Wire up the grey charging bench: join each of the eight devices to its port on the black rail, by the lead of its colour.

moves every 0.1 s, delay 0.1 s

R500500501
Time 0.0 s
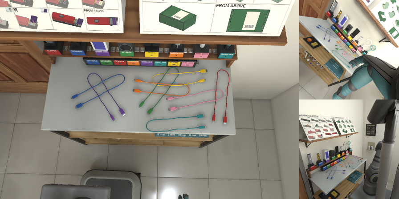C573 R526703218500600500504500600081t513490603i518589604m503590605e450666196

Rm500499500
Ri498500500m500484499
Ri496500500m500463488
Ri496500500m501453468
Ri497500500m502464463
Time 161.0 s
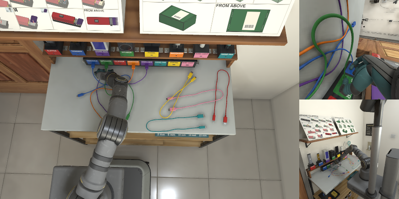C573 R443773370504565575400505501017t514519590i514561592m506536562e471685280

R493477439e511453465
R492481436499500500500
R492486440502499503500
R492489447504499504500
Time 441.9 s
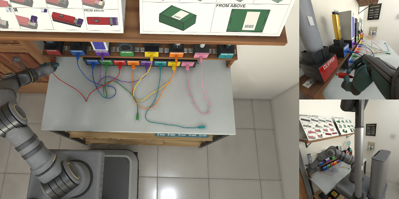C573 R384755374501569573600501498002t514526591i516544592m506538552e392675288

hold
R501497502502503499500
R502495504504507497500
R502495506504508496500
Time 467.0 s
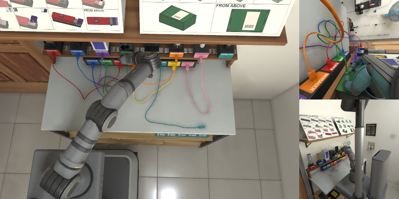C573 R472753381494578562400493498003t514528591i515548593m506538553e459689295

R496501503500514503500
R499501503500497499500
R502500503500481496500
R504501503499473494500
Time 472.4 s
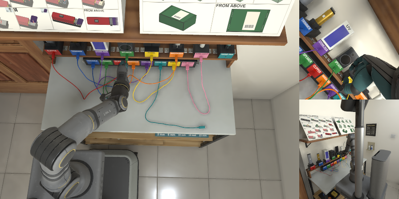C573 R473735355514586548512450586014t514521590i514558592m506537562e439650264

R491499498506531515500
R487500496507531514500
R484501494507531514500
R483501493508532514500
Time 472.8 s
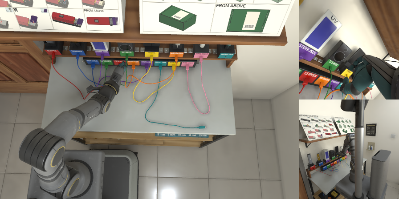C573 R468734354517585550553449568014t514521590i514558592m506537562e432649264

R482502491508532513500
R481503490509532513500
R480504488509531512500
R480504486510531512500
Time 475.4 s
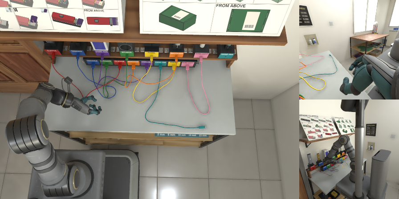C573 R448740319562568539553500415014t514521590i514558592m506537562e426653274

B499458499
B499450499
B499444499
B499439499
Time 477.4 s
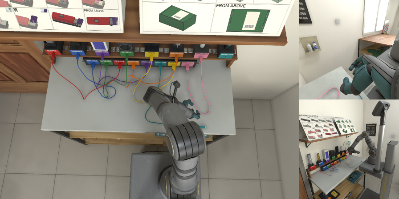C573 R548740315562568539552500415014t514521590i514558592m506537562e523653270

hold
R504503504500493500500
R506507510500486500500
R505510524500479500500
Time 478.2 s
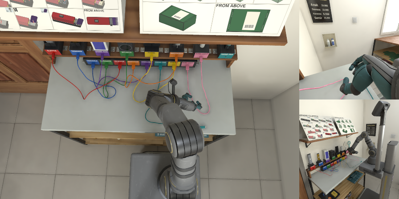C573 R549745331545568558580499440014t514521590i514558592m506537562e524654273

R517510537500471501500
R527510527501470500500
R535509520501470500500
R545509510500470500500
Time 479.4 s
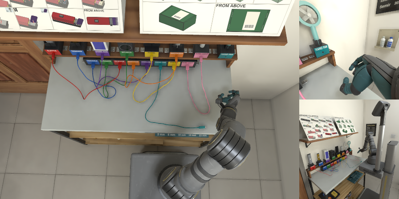C573 R590756334469568566590499543014t514521590i514558592m506537562e558658262

R503510466499470500500
R490511468499470500500
R480512471499470500500
R474511474500470501500
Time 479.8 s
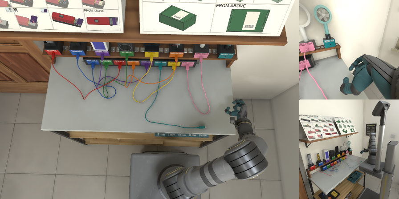C573 R590759320447568550568500573014t514521590i514558592m506537562e566662258

R471511476500470500500
R471512479500470500500
R476513482499470500500
R483513486499471500500
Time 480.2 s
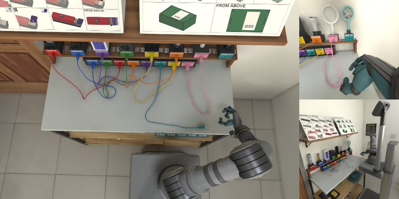C573 R579764310432568526535499594014t514521590i514558592m506537562e570666259

R491515490500471500500
R498516493500473500500
R501516496500475500500
R501516497500481500500
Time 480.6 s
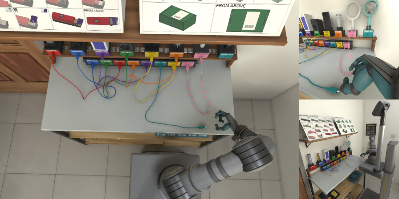C573 R576770305427568499499500600014t514521590i514558592m506537562e575675265

R501518497500489500500
R500516498
R500509499500499500500
hold
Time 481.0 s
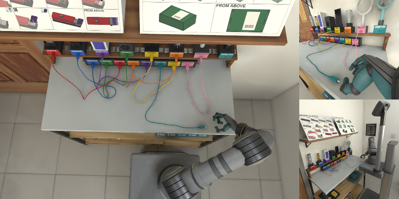C573 R576776304428568489485500599014t514521590i514558592m506537562e577680267

hold
hold
R500485501
R502469501
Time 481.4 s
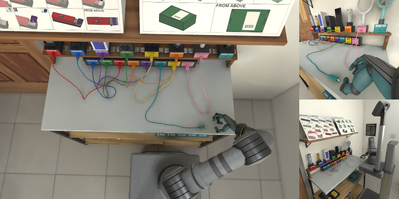C573 R576775304428568489485500599014t514521590i514558592m506537562e577679267

R509453504e486472491
R516447507e486475490
R522449509e489482492
R523457509
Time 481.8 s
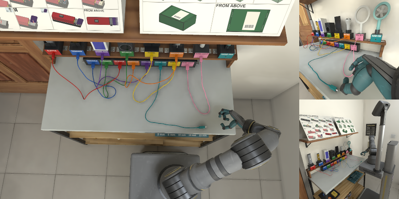C573 R581756306428569489485500599014t514521590i514558592m506537562e572670264

R520468508
R515477506
R509487504
hold
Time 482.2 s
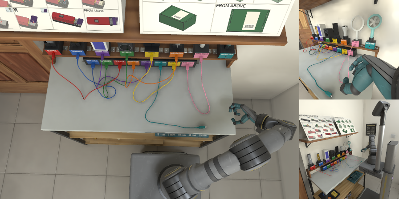C573 R588746308428568489485500599014t514521590i514558592m506537562e571669263

hold
hold
hold
B500501500
B498507500
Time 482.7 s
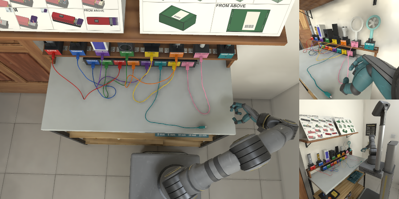C573 R588746309428568489485500599014t514521590i514558592m506537562e571669263

B494519500
B489532500
B485544501
B483552501
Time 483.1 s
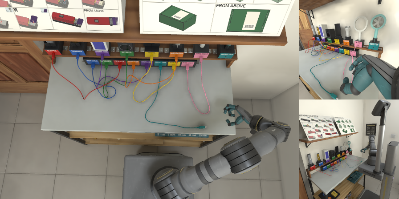C573 R575746305428568489485500599014t514521590i514558592m506537562e558669260

B482556500
B482557500
B483554501
B484548501
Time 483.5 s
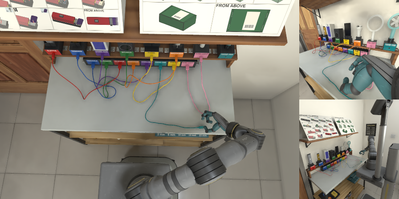C573 R550746298428568489485500599014t514521590i514558592m506537562e534669253

B487539500
B491527500
B496513500
hold
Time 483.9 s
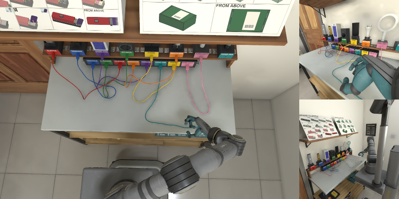C573 R537746294428569489485500599014t514521590i514558592m506537562e521669249

hold
hold
hold
hold
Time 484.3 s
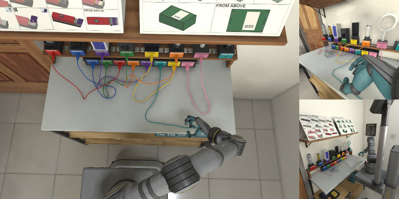C573 R538746294428568489485500599014t514521590i514558592m506537562e521669249

hold
R514500506
R526500510501501499500
R530501511507503493500
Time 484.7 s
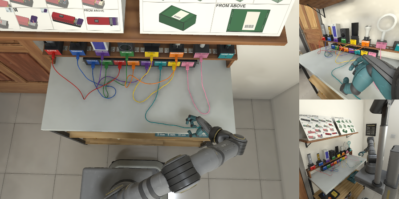C573 R543746296428569489485499599014t514521590i514558592m506537562e524672250

R524501509514505487500
R519502507517506482500
R516503506517507479500
R514506505515507478500
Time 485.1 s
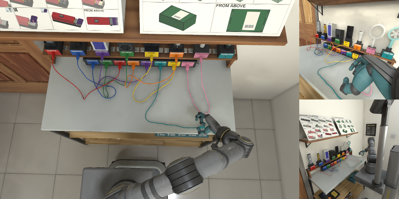C573 R551748299443582509490482598014t514521590i514558592m506537562e524670247

R511508504513507477500
R509511503511507476500
R507512503510507475500
R505514503508507474500
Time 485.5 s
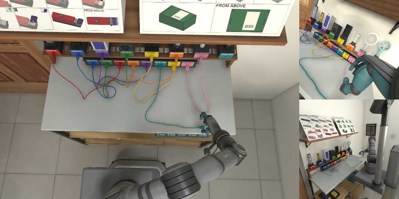C573 R556752301472592527491469595014t514521590i514558592m506537562e520665243

R504514503506507473500
R503514502503507473500e490489491
R502514502501507473500
R501515501498507473500
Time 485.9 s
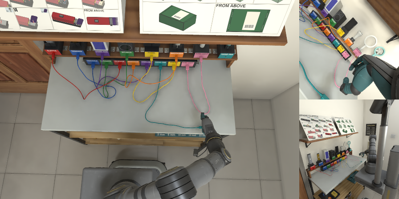C573 R559757302508594534489467594014t514521590i514558592m506537562e517661240

R500516502496506473500
R500516502493506473500
R501517502492506474500
R501518501490507475500
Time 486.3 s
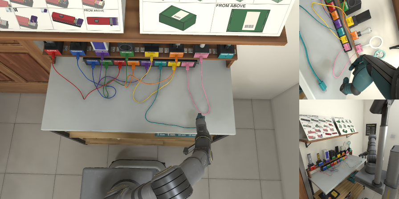C573 R560763303543587526487478597014t514521590i514558592m506537562e514660243

R502519501488507476500
R502518501487506478500
R502517501488505482500
R502517501492504488500
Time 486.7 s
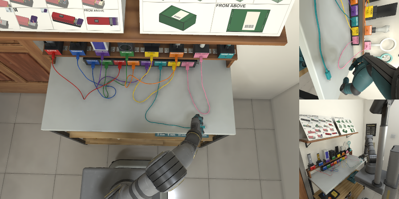C573 R561770302567574509491496600014t514521590i514558592m506537562e510662254

R502517501
R502512501499501498500
hold
hold
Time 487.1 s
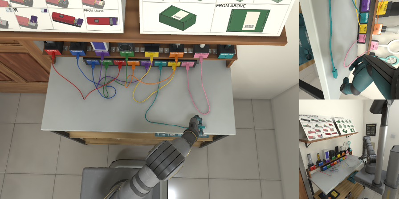C573 R562775302570571505493500600014t514521590i514558592m506537562e511666258

hold
R504508501499500500500
R507516501
R507522501
R504522501499500500500
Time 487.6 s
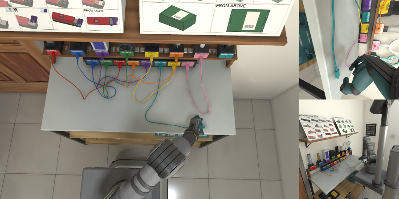C573 R564779303571571505493501600014t514521590i514558592m506537562e514670260

R502519501
R500514500
R500508500
hold
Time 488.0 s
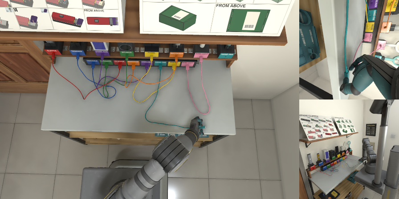C573 R565785303571571504493501600014t514521590i514558591m506537562e516675263

hold
R500504500t501502500i500498500
Rt501505500i500496500
hold
Ri500496501
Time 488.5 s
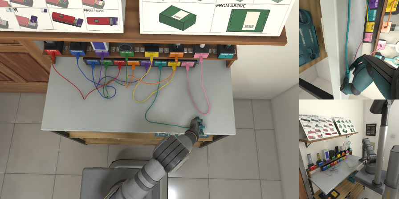C573 R565785303571570505493501600011t514523590i514557591m506537562e516675263

Ri500496501
Ri501496500
Rt501502500i501495500
hold
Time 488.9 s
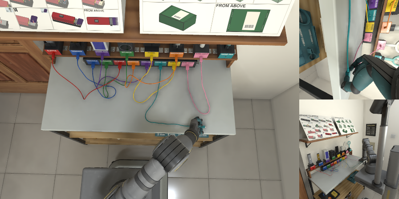C573 R565785303571570505493500600008t514526590i514555591m506537562e516675263

Rt501502500
R500502498499500500500i501496501
R499488499t501502501i501496501
R498471499500498500500i500495500
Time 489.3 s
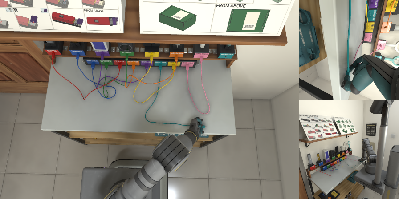C573 R565785303571571504493501600004t514527590i515552592m506537562e515674263

R495456502502491499500t500502500i500495500
R491451503503483498500t500501498i500497498
R488453504503477497500t501508495i502492495m500500498
R487456505504476497500t502513492i503488491m500500497
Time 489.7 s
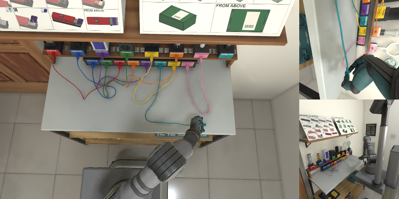C573 R562769304570569516479499598003t515528590i515549592m506537562e510662252

R486459505504475498500t502514492i503488492
R485461505504475499500t502515492i503486492m500500497
R484464506503475500500
R482466507502475500500m500500497
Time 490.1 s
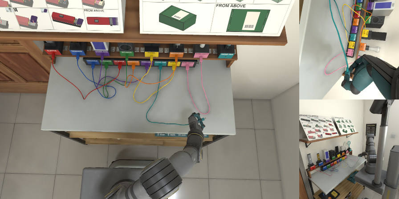C573 R556754306563566541449495586002t515528590i515548591m506537558e506655243

R480468508501475500500
R477471508500475500500
R474475510499475501500m500500498
R471479511498475501500
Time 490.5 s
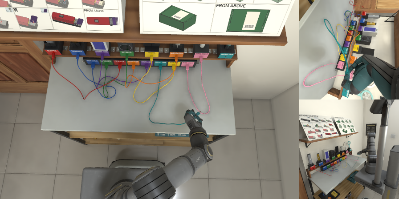C573 R548742310547565560424494565002t515528590i515548592m506537556e502652240

R468483512498475500500
R466486513497475499500m500500498
R463488515497475499500
R462491515497476498500
